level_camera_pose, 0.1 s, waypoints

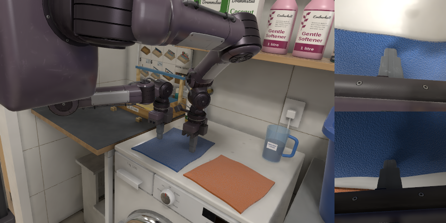R 135 445 805, 1 100 2, 58 -2 82, 0. L 5 446 899, 2 100 2, 58 -3 81, 0. Base. Camera 1321, 3 35 94, 100 -8 0
R534611451501600502558498582000 L501611475502600502558497581000 B500500500

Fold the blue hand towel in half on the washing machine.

R534611452502600502558497582000 L501611475501600503558497582000
